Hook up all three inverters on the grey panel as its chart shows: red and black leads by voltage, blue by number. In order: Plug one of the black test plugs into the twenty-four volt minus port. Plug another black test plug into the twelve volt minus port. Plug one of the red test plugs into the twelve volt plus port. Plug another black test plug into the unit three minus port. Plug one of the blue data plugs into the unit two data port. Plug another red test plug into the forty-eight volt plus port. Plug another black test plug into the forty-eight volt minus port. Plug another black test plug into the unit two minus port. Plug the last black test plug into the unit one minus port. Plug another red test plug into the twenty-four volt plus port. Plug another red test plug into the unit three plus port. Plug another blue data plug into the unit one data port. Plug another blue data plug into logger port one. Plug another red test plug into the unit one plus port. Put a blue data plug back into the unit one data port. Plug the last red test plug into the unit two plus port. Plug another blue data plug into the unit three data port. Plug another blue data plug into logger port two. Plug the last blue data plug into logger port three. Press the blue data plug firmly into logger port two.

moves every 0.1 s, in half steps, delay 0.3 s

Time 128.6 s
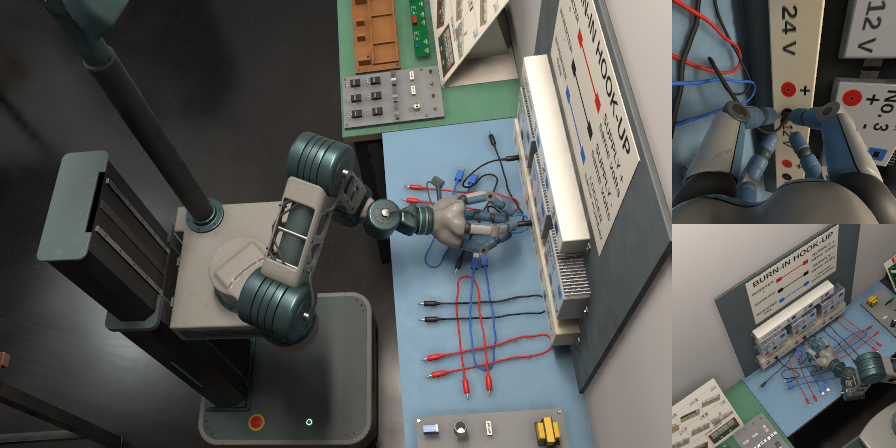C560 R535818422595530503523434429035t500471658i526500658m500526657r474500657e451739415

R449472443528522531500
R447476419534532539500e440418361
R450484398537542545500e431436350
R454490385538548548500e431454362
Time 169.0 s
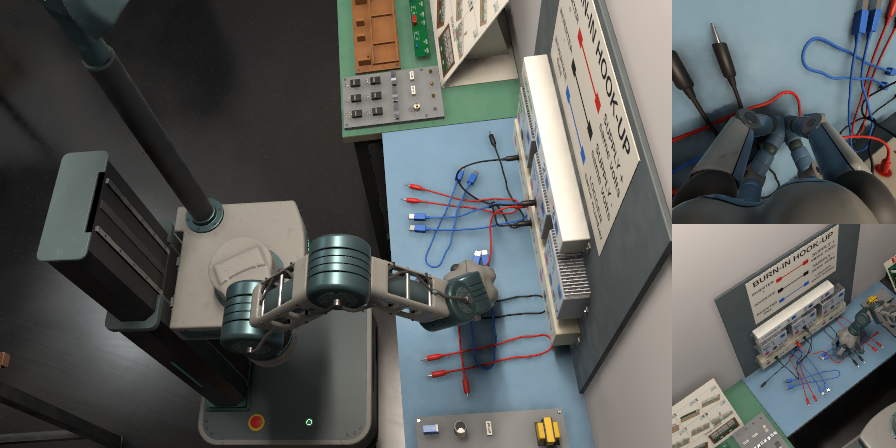C560 R517837397509588546581467548000t500491655i509500659m500508660r490500655e461731359

R492508452500482500500t500510495i474500483m500473482r517500490
R494518465501484501500t500512493i472500481m500470480r519500488
R498522479501490501500t500513492i470500479m500469478r521500486
R499516489t500507495i480500485m500479484r514500491
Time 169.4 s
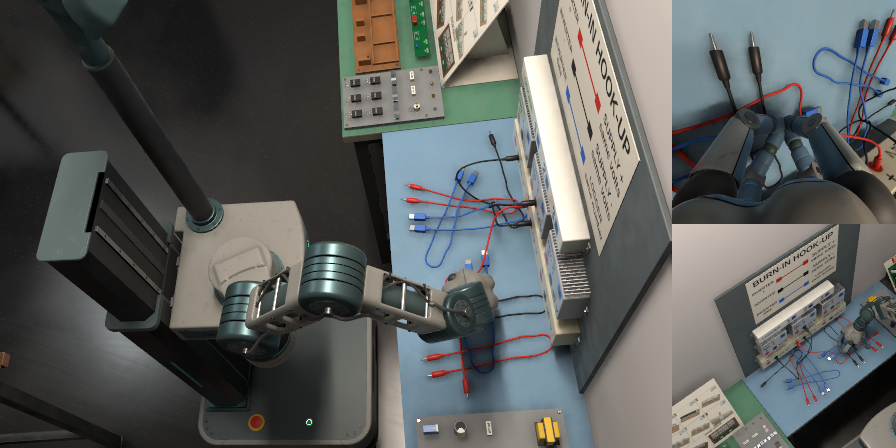C560 R515835389505588547576467556000t500490655i509500659m500509660r490500655e460731355

Rt500495500i499500495m500499494r498500499
R500500500499500499500t500487502i513500498m500514498r487500502
Rt500485503i514500499m500516499r486500503
Rt500487503m500513501r487500503
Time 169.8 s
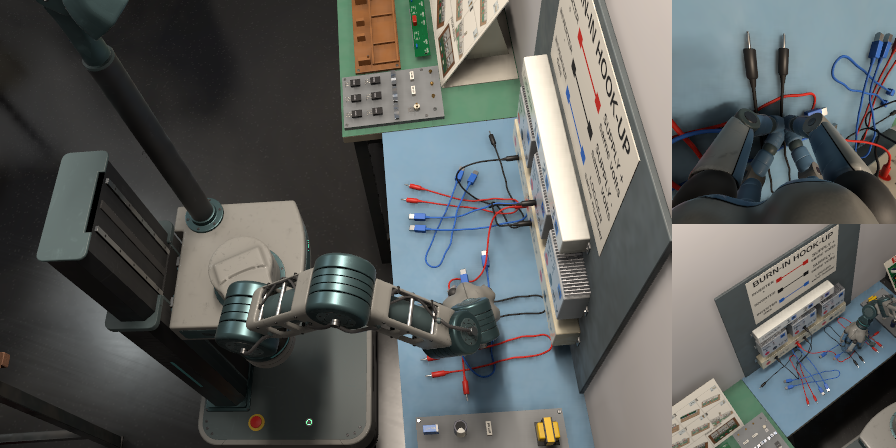C560 R515838386502588548573466559001t500489655i510500658m500509658r489500655e463734353

Rt500488502m500507500r488500502
Rt500489502r489500502
R499504499t500487502i504500500m500504499r487500502
R499494499t500487503m500503500r487500503
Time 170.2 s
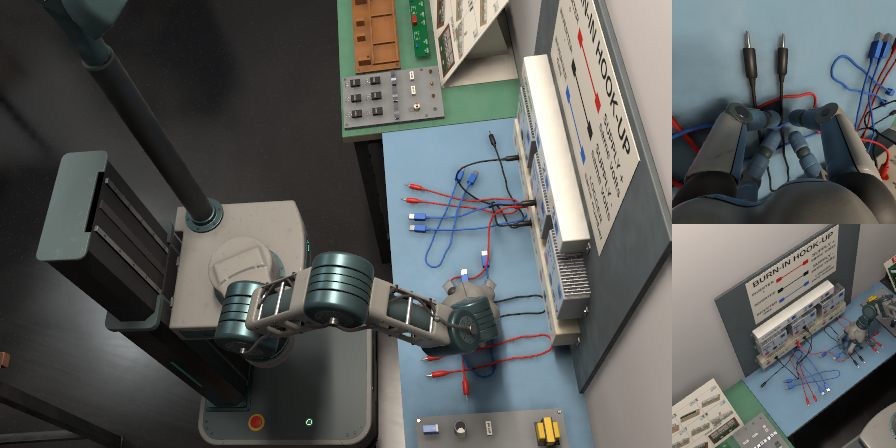C560 R515838386503588547573466559026t500479656i523500657m500524658r479500656e462733353

R499484499r488500503
R499470499t500494502i498500500m500499500r496500501
R501458501t500510497i486500495m500487495r515500495
R508466515497500500500t500522491i473500487m500474487r532500486
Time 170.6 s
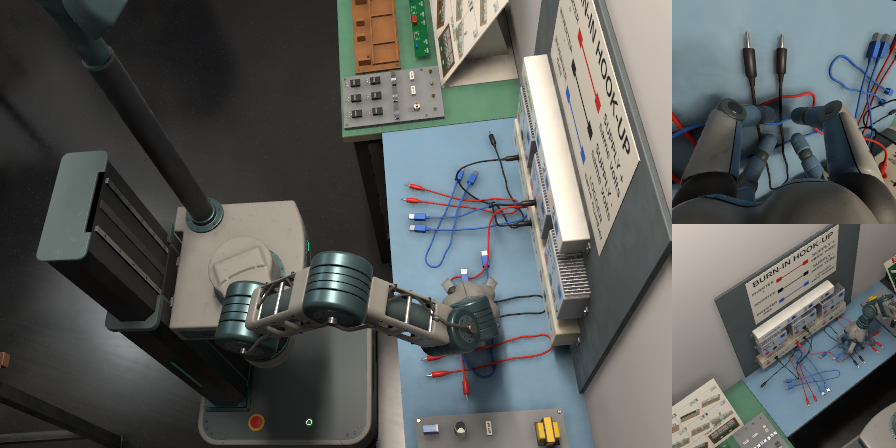C560 R515836386502588547573467559041t500466658i527500657m500527657r467500658e461732353

R517480532493502502500t500504498i497500499m500497499r505500498
R528484553487502502500t500497502i512500504m500511504r494500503
R534482564486504501500t500492505r486500507e512494549
R530484560486504501500i511500504e511498545
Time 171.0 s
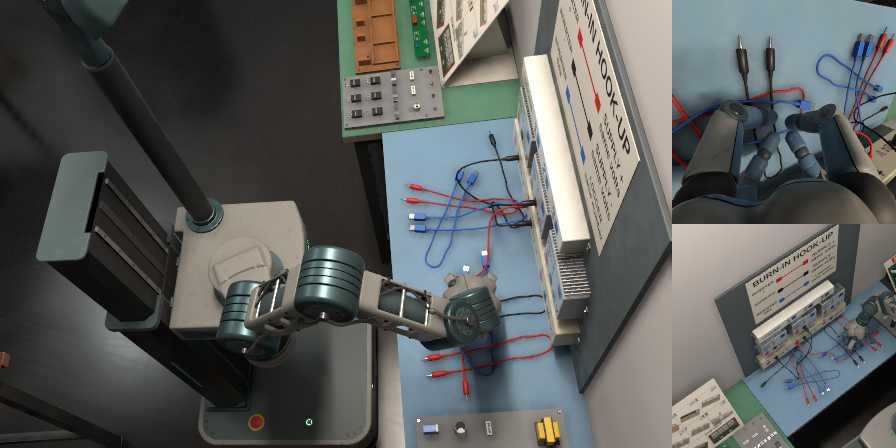C560 R516829389502589545574468559012t500480653i510500651m500512651r486500651e460729356

R523488543490504499500
R512492522m500502501
hold
R500500500500500500500
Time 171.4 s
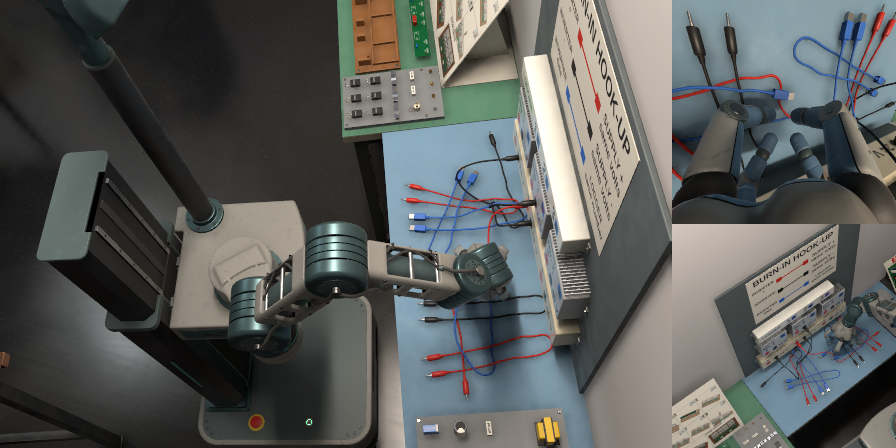C560 R522826400503593536575474560035t500472658i526500657m500526657r473500657e462728365

R500500500
hold
hold
R483516506500512500500
R468532514500526500500
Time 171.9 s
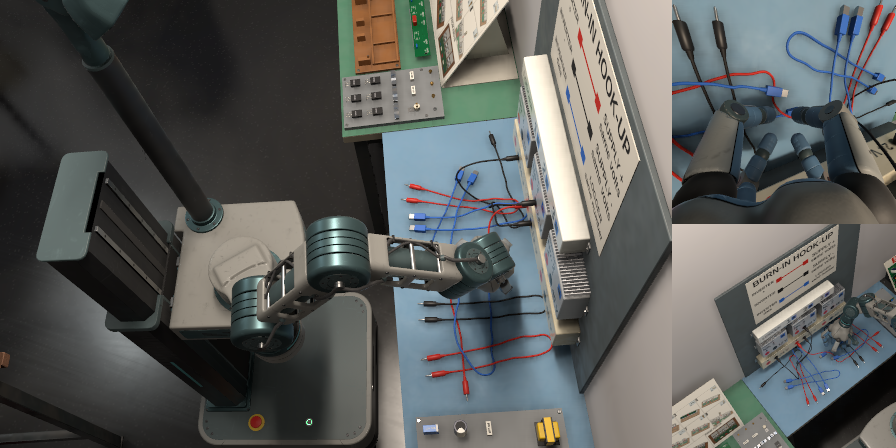C560 R523826401503593536576474560036t500472658i527500658m500527658r473500658e462728365

R458544516500534500500
R460548515500532500500
R473544508500522500500
R489536503
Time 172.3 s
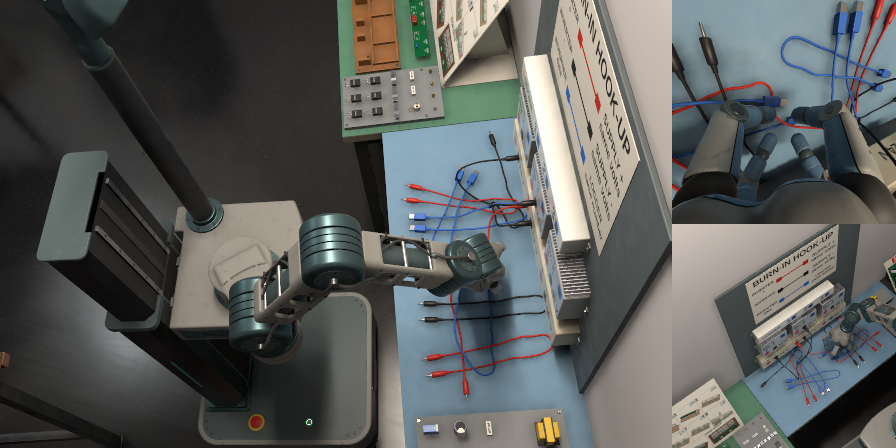C560 R518832403508593535584474548036t500472658i527500658m500528658r473500658e459727367

R503530500t500501500i495500498m500496498r505500498
Rt500509497i485500494m500485494r514500495
Rt500517492i472500485m500472485r526500486
Rt500522488i466500478m500466479r533500479
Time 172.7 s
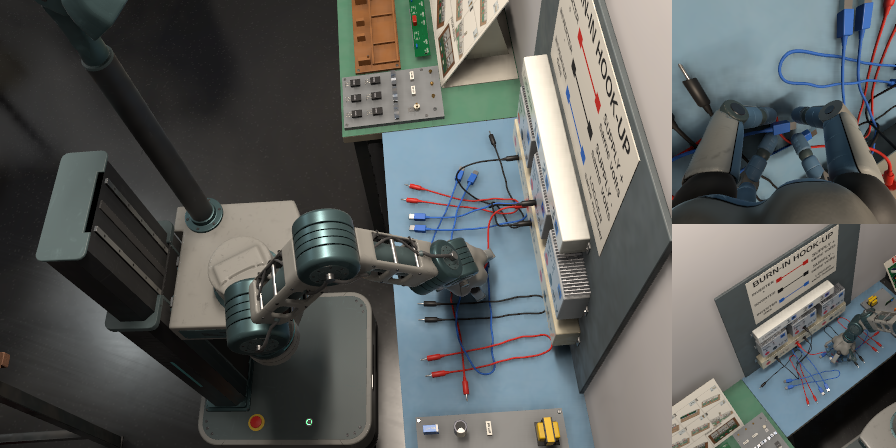C560 R514837404511593534588475540035t500474657i527500658m500527658r474500657e458727368

Rt500519489i471500480m500474482r529500480
Rt500514493i478500487m500486492r522500486
R502510504t500505498i487500493m500493497r513500492
R500510503t500500501i492500497m500498500r508500496
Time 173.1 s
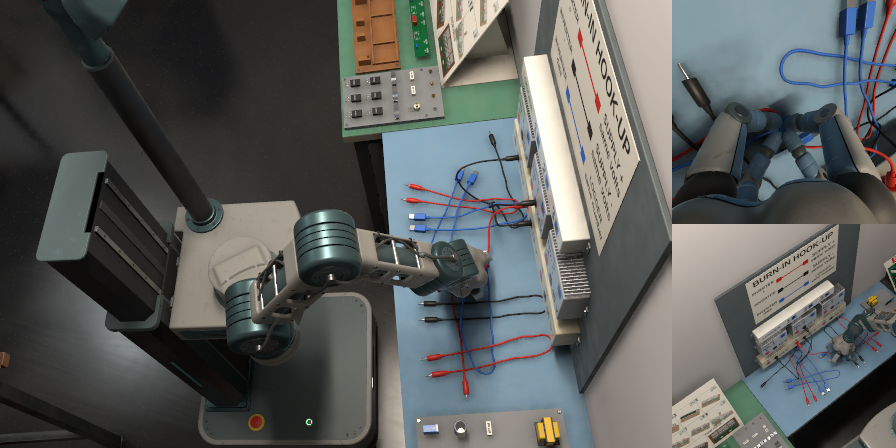C560 R514838403512593535588474539000t500488650i511500650m500506647r489500651e458727368

R500512503t500496503i497500500m500503503r503500499
Rt500493504i502500502m500507505r498500501
R499508501t500493504i504500503m500509506r496500502
R497504503t500496503m500507505r497500502
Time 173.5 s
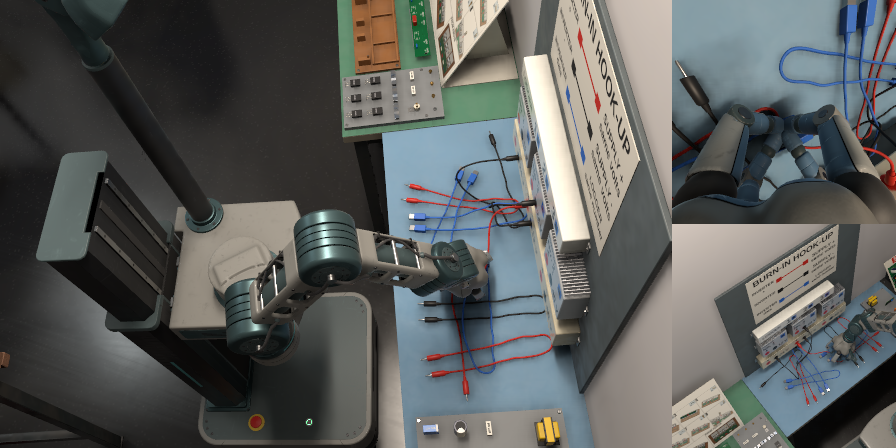C560 R515838404512593535588474540002t500487652i512500651m500508649r488500652e459728368

R497500503i502500503m500502502r498500502
R496498502t500499501i501500501m500499500r499500501
Rt500501500i498500500m500497499r501500501
Ri496500499m500496499r502500500
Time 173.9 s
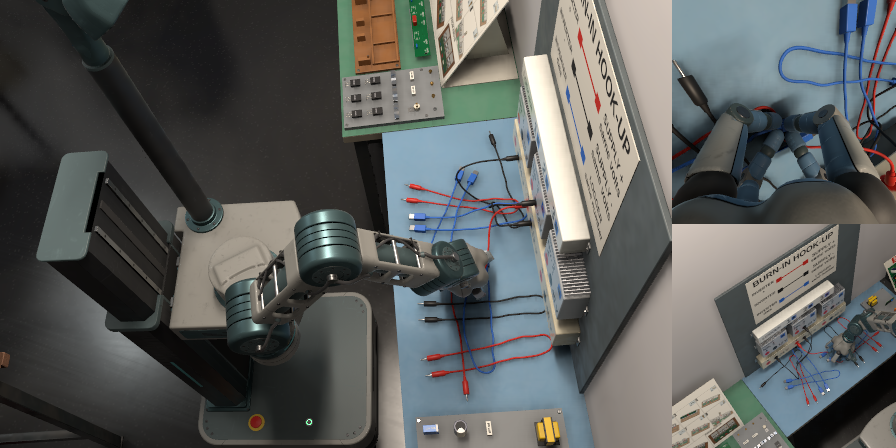C560 R515838404512593534588474539014t500483655i514500653m500516654r486500653e458727368

Rt500500501i499500500m500499500r500500501
R500500500t500501500i498500500m500498500r501500500
Rt500502499i497500499m500496499r502500499
Rt500503499i496500499m500495498r504500499
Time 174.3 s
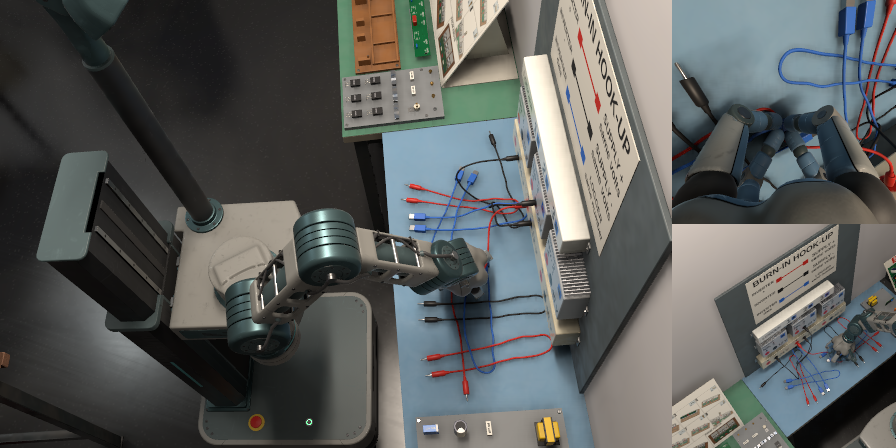C560 R515838404512593534588474540011t500484655i513500654m500514654r488500653e458727368

Rt500503499i494500498m500494497r505500498
Rt500503499i494500497m500493496r506500497
Rt500503498i493500496m500492496r507500496
R500504500t500504498i493500496m500492496r508500496
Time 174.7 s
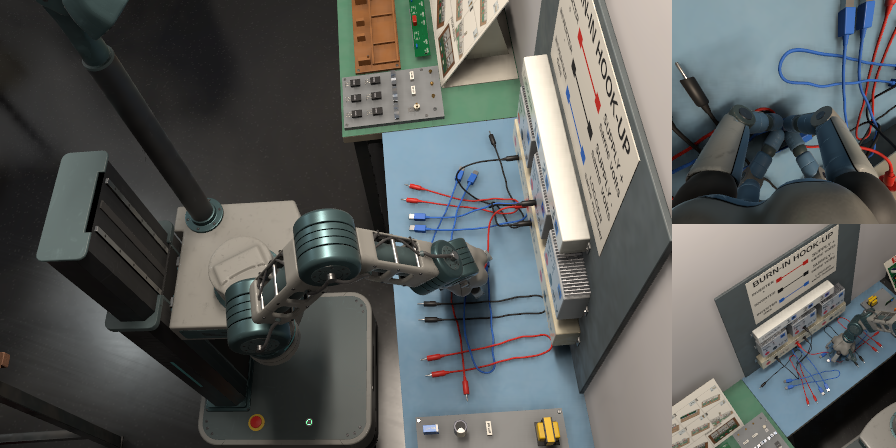C560 R515838404512593534588474540008t500486654i511500654m500513654r488500654e458727368

R500506500i492500495m500491495r508500495
Rt500504498i491500495m500490495r509500495
R499504501t500505498i490500495m500489494r510500495
R499496504t500505497i489500494m500488493r511500494
